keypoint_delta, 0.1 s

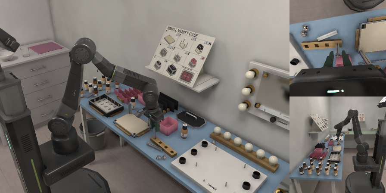R 58 819 1085, 13 98 11, -63 0 78, 27. Base. Camera 908, 0 50 87, 100 0 0

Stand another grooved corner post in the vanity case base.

R500515500
